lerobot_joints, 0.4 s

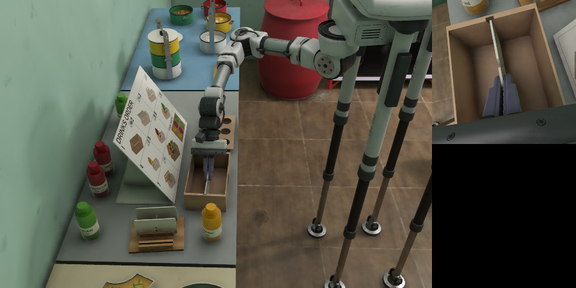R joints 47 84 -101 118 -94 49 -12, 675 215 58, 10 57 -82, 99 -17 0, 2. Torso joints 635. Base. Camera 688 1226 1065, -3 -76 -65, -100 7 -3
{"j1.pos": 47.4, "j2.pos": 83.6, "j3.pos": -100.9, "j4.pos": 117.8, "j5.pos": -94.3, "j6.pos": 48.8, "j7.pos": -11.6, "grip.pos": 2, "t1.pos": 635.4, "forward.pos": 0.0, "left.pos": 0.0, "turn_left.pos": 0.0}

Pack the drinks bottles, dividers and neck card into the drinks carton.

{"j1.pos": 47.4, "j2.pos": 83.6, "j3.pos": -100.9, "j4.pos": 117.8, "j5.pos": -94.3, "j6.pos": 48.7, "j7.pos": -11.6, "grip.pos": 15, "t1.pos": 635.4, "forward.pos": -0.2, "left.pos": -0.2, "turn_left.pos": 0.0}
